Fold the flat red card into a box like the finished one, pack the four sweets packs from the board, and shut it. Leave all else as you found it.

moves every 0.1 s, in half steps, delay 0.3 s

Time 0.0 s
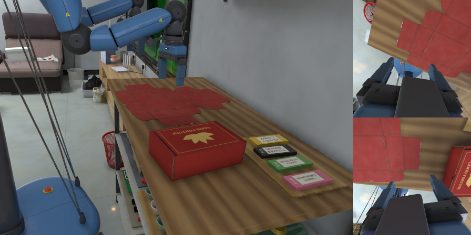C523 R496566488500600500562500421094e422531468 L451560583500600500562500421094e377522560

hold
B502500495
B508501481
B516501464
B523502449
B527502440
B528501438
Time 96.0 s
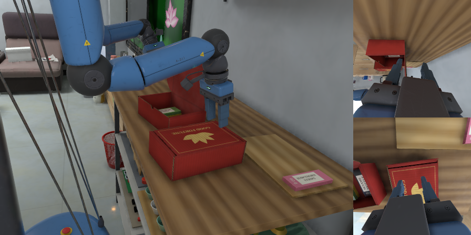C523 R531580438517598510552500414047e451539397 L490571548550571450582481555052e410530515

R446502592502498501500 L516498508481482507500
R451502595 L509498504489490505500
R451502595 L503498499497496501500
R452512593 L500498500
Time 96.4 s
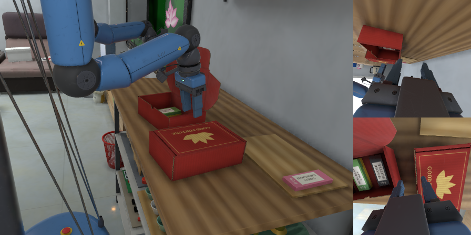C523 R512580457516598510555499417047e447539397 L493570550554565447572497569052e413527519

R455520585 L498500499500500500500
R472514553
L500500500
R501500503
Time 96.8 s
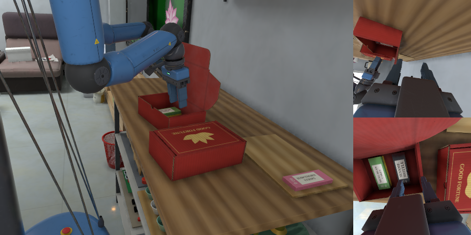C523 R503582474516598510555499417047e450539403 L494569550555564447570500572052e413527519

R503500499
hold
hold
R523496465500500500517
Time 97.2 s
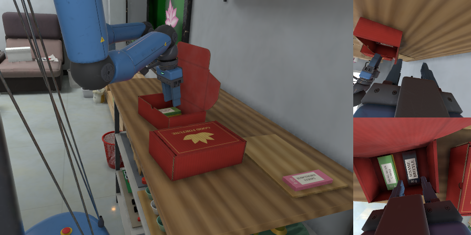C523 R499583481516598510555500417047e451538406 L494570551555564446570500572052e413527519

R546492427
R553492413
R553492413
R555492414
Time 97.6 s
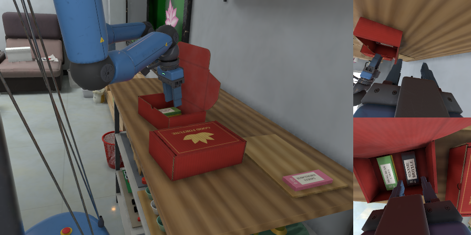C523 R501583478516598510556500417047e451538404 L494570551555564446570500572052e413527519

R558492416
R562494421498502499500
R569496428498504499500
R578496434498506499500
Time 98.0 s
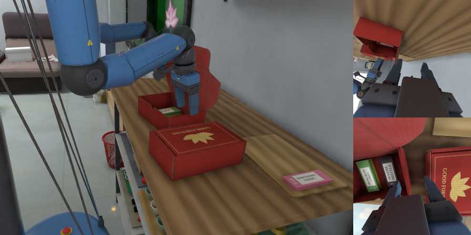C523 R513581459516598511555501417064e448539398 L494569550555564447570500572052e413527519

R583498437500508500500
R585498441500508500500
R584498443498508499500
R584496443498508499500
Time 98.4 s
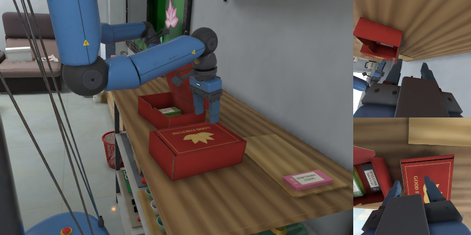C523 R531580441516598510553500415064e454539398 L494570551555564446570500572052e413527519

R584496443498508499500
R582496442498510499500
R582498442498510499500
R584502443500508500500
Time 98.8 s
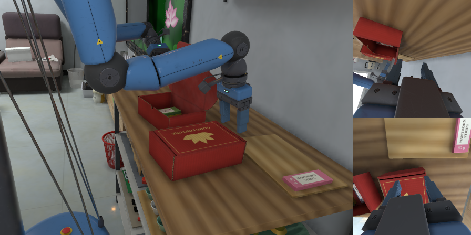C523 R547580430516598510548501412064e463537400 L494570550555564447570500572052e413527519

R582508442500508500500
R578522444498508499500
R576534447499506497500
R574542451501506498500
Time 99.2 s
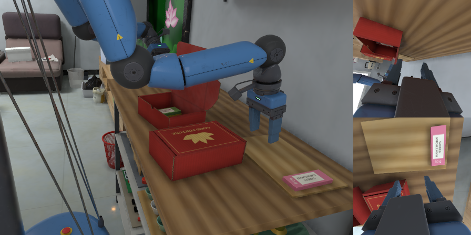C523 R567580416517598508542501409064e481531399 L494570550555564447570500572052e413527519

R567542453500506500500
R541526472498504499500
R513508492
hold
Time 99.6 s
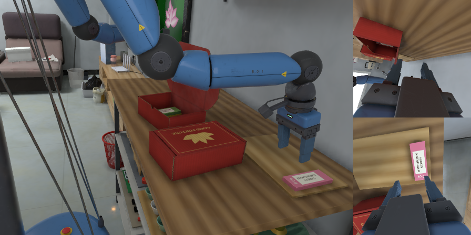C523 R582587406517598508538501407064e492526396 L494570550555564447570500572052e413527519

hold
hold
hold
hold
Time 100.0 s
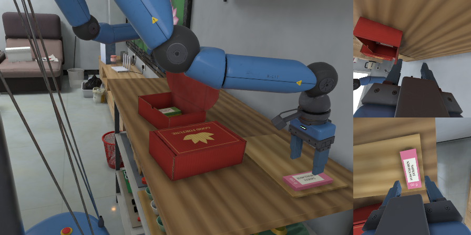C523 R588590402518598507536500407064e498522395 L495570550555564446570500572052e413527519

hold
R503522499
R504542498
R504542498
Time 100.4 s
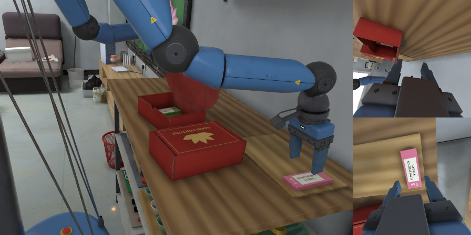C523 R587591402518598507536500407064e498522395 L494570550555564446570500572052e413527519

R503534499
R500532500
R500530500
R500516500
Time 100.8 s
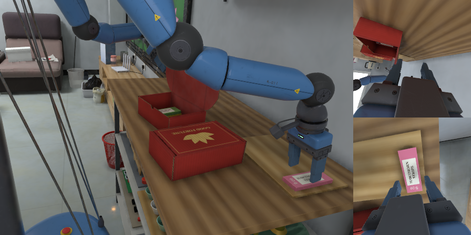C523 R588598402518598507536500407064e501519395 L494570550555564447570500572052e413527519

hold
hold
R498500499500500500483
hold
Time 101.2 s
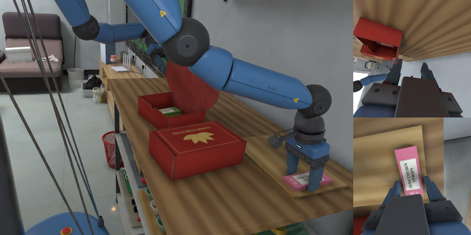C523 R588603402518598507536500407064e503518395 L494570550555564447570500572052e413527519

R500500500
hold
hold
hold
R500492500
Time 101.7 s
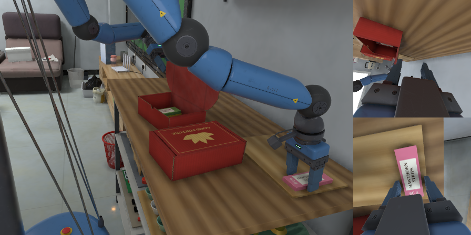C523 R588603402518598507536500407061e503518395 L494570550555564446570500572052e413527519

R500454500500500500497
R496414502
R481402511500498500500
R460412524
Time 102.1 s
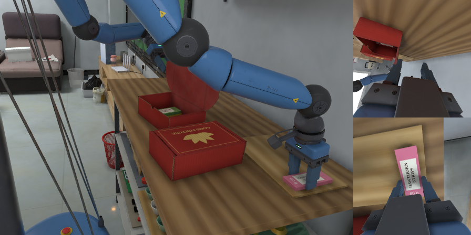C523 R588603402518598507536500407049e502518395 L494570550555564446570500572052e413527519

R436444542500494500500
R418474554500492500500
R409492557502492501500
R408498559502492501500
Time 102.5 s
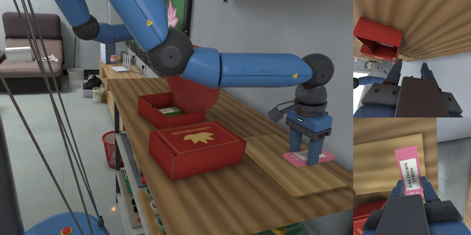C523 R584584404518598507537500407049e494525396 L494570550555564446570500572052e413527519

R408500559500492500500
R408498559500492500500
R409498557500492500500
R409498557501492503500
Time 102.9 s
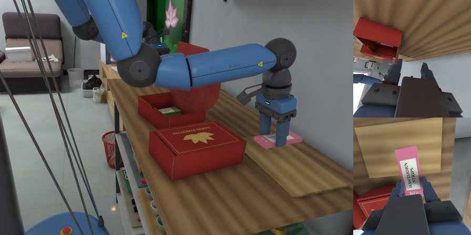C523 R563581418518598508543500410049e472535399 L494570550555564446570500572052e413527519

R408498559502492501500
R409498557500492500500
R409500557500492500500
R411498558502492501500
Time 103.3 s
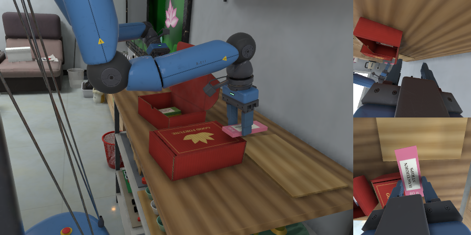C523 R543580430517598509548500412049e457538399 L494570550555564446570500572052e413527519

R416498564502492501500
R424500574502494501500
R435502584
R443500592502498501500
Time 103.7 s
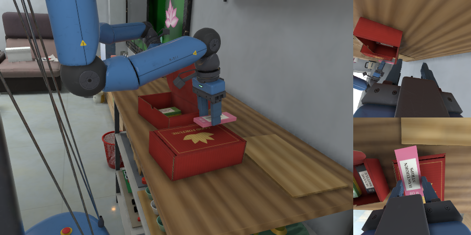C523 R526580441517598510553499415049e448539396 L494570550555564446570500572052e413527519

R450500596
R453504596
R454512594
R457520587
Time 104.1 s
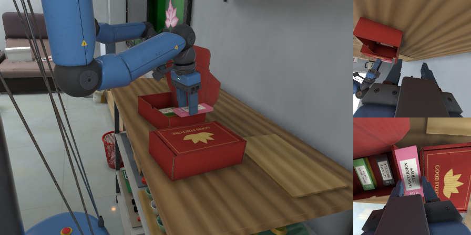C523 R511580459516598510555500417049e447539396 L494569550555564447570500572052e413527519

R473514552
R491504518
hold
hold
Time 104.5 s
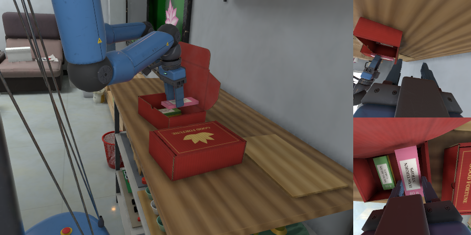C523 R500583480516598510555500417049e451538406 L494570551555564447570500572052e413527519

hold
hold
hold
R502500501
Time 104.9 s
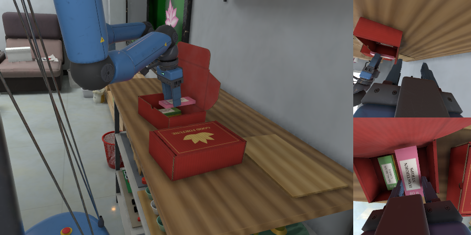C523 R499583481516598511555500417049e451538406 L494570550555564447570500572052e413527519

hold
hold
hold
R500536500
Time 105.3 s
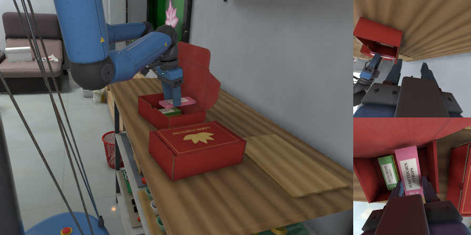C523 R499584481516598511555500417049e451538406 L494570551555564446570500572052e413527519

R500572500
R498576499
R498562499
R498542499
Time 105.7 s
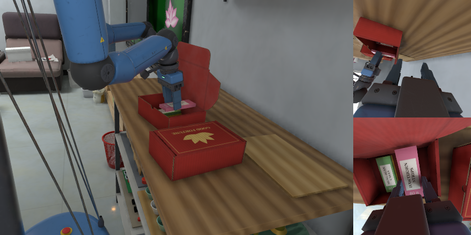C523 R500589481516598511555500417049e451538406 L494570550555564446570500572052e413527519

R500522500500500500511
R500508500
hold
hold
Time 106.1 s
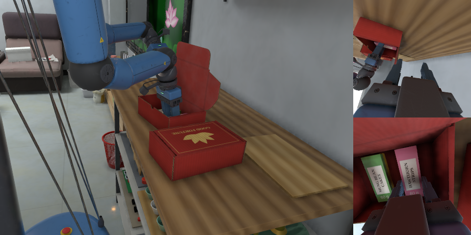C523 R499601481516598511555500417049e451538405 L494570550555564447570500572052e413527519

hold
hold
R500506500494500508500
R500512500488500518500
R500514500486502522500 L505500503500502500500
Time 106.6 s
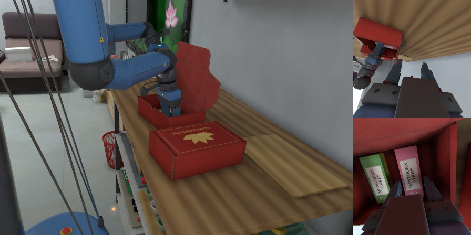C523 R499602481516598511555500417060e451538405 L494570550555564446570500572052e413527519

R500516500487502520500 L511502502
R500520500492500512500 L519502486497502498500
R500522500 L519502465492502497500
R498514499 L502498461493502496500
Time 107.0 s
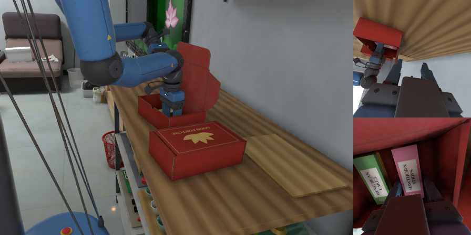C523 R499605481502600501554500416060e456536413 L495570551554564446571500571052e414526520

L482500466493504493500
L473500465489508491500
L473498458485512490500
L480496451484512487500
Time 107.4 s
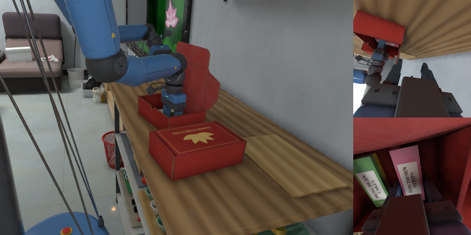C523 R500606481500600500555500416060e458536415 L496570543555559442572501569052e412528517

L491492446483514486500
L504490443480514487500
L518488445480514487500
L528490451480514487500
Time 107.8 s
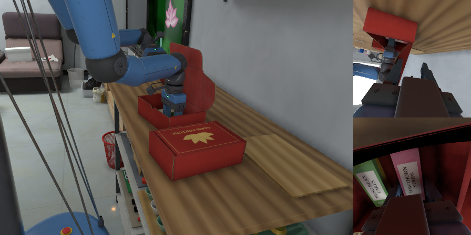C523 R500606481500600500555500416060e457536414 L491569535555549433577501564051e409531513

L534490460480512487500
L536494468482512491500
L536498476487512494460
L525500488493508496460
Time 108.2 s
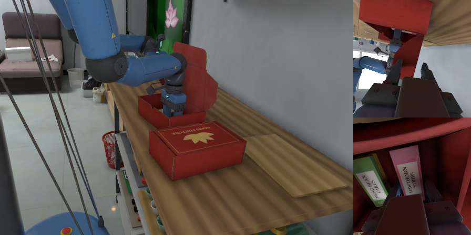C523 R500606481500600500555500416060e457536415 L495567523551533421584501555052e411530513

L511500498498502499460
L505502503
L507502504
L507502504500500500460
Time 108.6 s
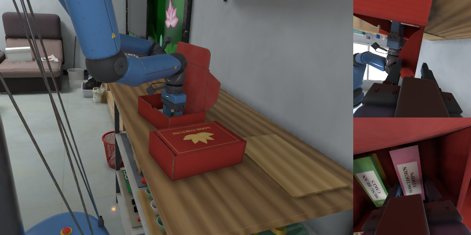C523 R500606481500600500555500416060e457536414 L501566519546524415588501548052e419526517

R499508497 L505502503500500500490
R499476497 L503502502501500498492
R501436498500500500460 L499502502501500498493
R511408502507500500460 L497500501501498498494
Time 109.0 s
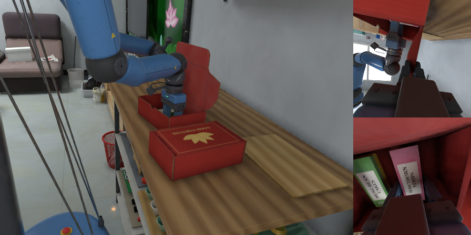C523 R500606481500600500555500416060e457536415 L502566519546524415588501548013e420525518

R520402499515500503460 L498500499501498498481
R531408489519500503500
R539418478522500503460
R549438458527498503462
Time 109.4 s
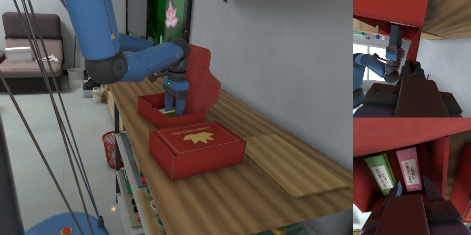C523 R501592482500600504555503416059e457536413 L502566520547524415587500548009e420525517

R556458441531496504500
R560470432533494505500
R561472430531494504500
R563470431531496504500
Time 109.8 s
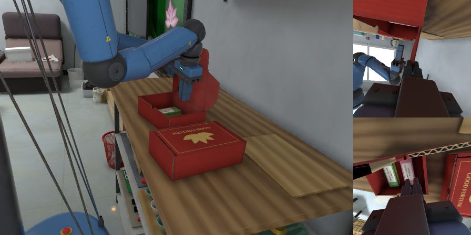C523 R511576475497597523555521419002e457537408 L502566520547524415587500549007e420525517

R564472440530496506500
R575476471526496505500
R585480506521496504500
R587486536517496504500
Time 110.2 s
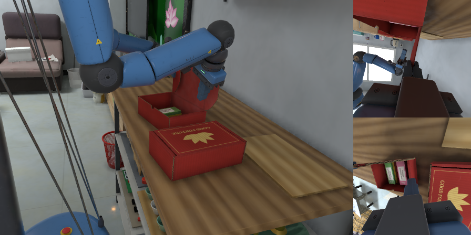C523 R524569460492589546557542429000e458538401 L502566520548524415587499549007e420525517

R577490551512498503500
R534494554506500502500
R487496549 L498500499
R463498526
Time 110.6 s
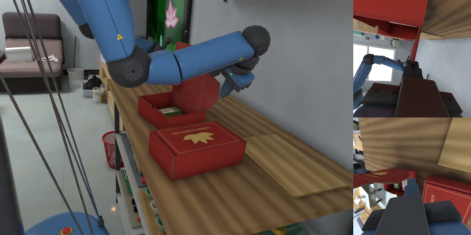C523 R542566463487580559557554439000e473534403 L502566520547524415587500549007e420525517

R458500501
R455500489
R448500487
R444500494
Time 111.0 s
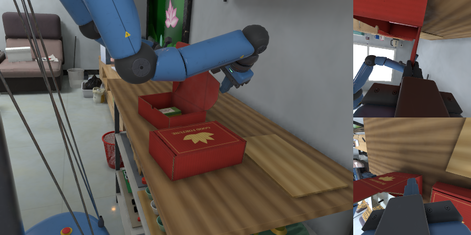C523 R539565470487579560557555439000e474534406 L502566520547524415587499549007e420525517

R440500503
R439500512
R445500518 L503500499500498500500
R453500519
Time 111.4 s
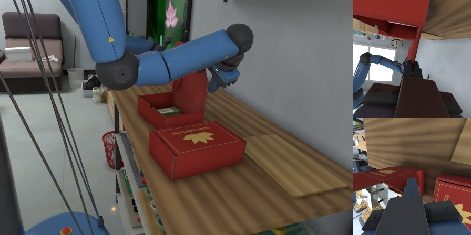C523 R529565468487579560557555439000e466536403 L501566520546524415588500548007e420525518

R463500519
R479500513
hold
hold
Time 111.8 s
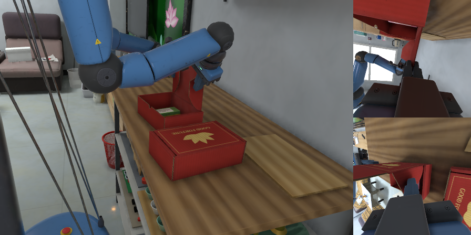C523 R518565472487579560557555439000e458538401 L501566519545524414588500547007e421524518

hold
R486504496502502501500 L498500499504498493500
R474506492500506500500 L492500494509502487500
R468508491500508500500 L488500492511504483500
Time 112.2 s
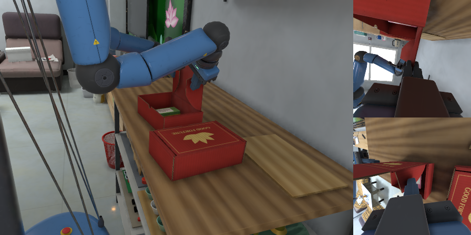C523 R517565473487579560557555439000e456538400 L501566519545524414589500546007e421524518

R469508489500506500500 L487502491509506482500
R470514487499504502500 L483504489513504477500
R473520487 L480506487517500471500
R474524488 L478508486518498466500
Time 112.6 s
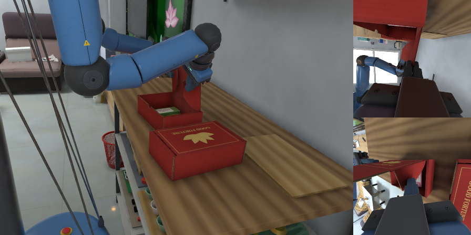C523 R511567471491579560554555436000e449539396 L499567518544525414590487542007e419526516

R477526487 L478510486518498466500
R479528488 L478514486518500466500
R481528489 L478516486518500466500
R482530491 L480518487518500466500
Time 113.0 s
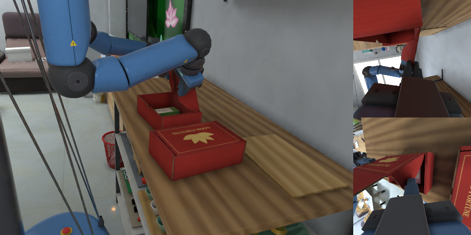C523 R505571468491579560553555435000e443539393 L494568516550525417584461539007e411531510

R486524488 L482520488517500468500
R499498473 L486518488516500472500
R509464458 L488518489514498476500
R498430467 L489518491513500477500
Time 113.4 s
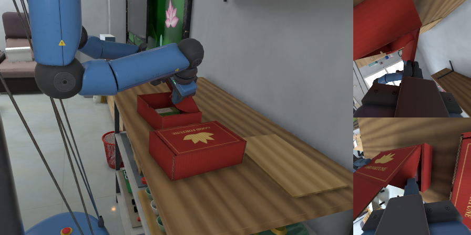C523 R501577465491579560553555435000e438539390 L490571513556523420571436531007e404535505

R478410490 L491518492513500477500
R462412518 L491520492513500477500
R451430544 L492518494512500479500
R447460568497500501500 L495512497506500487500
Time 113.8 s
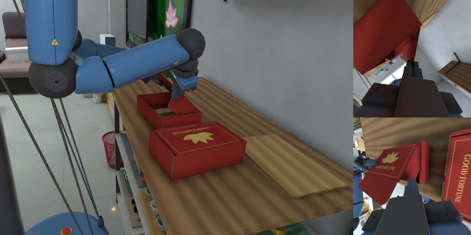C523 R501567459491579560553555435000e436539390 L487574512559521422560424525007e402536502

R448486585496500502500
R448500593496500502500
R447504594496500502500
R446504592496500502500
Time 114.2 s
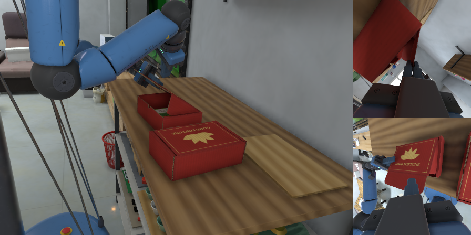C523 R488554473491581558553554434000e440539389 L486577511562518424549415520007e400536500

R447506590
R445516579499502502500
R445530562498502503500
R457540529499500502500
